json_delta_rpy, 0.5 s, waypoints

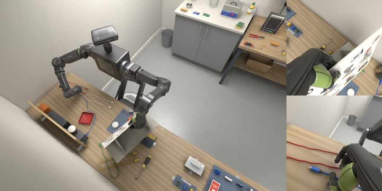R 336 -303 39, 1 -44 -90, -100 -4 1, 14, tips 17 27 106, 18 67 107, 6 43 74, -10 40 66, -22 39 60. L 414 503 404, 22 -66 -72, -49 -71 50, 0, tips 20 -43 121, 24 -56 124, 6 -53 122, -10 -43 56, -22 -42 51. Base. Camera 652 828 1364, -41 -34 -85, -56 82 -5

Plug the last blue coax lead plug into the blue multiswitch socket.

{"right": {"position": {"x": 7.6, "y": -38.6, "z": -34.8}, "rotation": {"roll": -0.1, "pitch": 0.0, "yaw": 0.5}, "thumb": {"thumb_x": 0.0, "thumb_y": -0.1, "thumb_z": 0.0}, "index": {"index_x": 0.0, "index_y": -0.1, "index_z": 0.0}, "middle": {"middle_x": 0.0, "middle_y": 0.0, "middle_z": 0.1}, "ring": {"ring_x": 0.0, "ring_y": 0.0, "ring_z": -0.1}, "little": {"little_x": 0.1, "little_y": 0.0, "little_z": 0.1}}, "left": {"position": {"x": -0.5, "y": -0.3, "z": 0.9}, "rotation": {"roll": -0.3, "pitch": 0.0, "yaw": 0.0}, "thumb": {"thumb_x": -2.0, "thumb_y": -43.1, "thumb_z": -33.9}, "index": {"index_x": -4.1, "index_y": 18.8, "index_z": -9.5}, "middle": {"middle_x": -1.1, "middle_y": 20.1, "middle_z": -13.5}, "ring": {"ring_x": 0.1, "ring_y": -0.4, "ring_z": 0.1}, "little": {"little_x": 0.6, "little_y": 0.8, "little_z": 0.8}}}
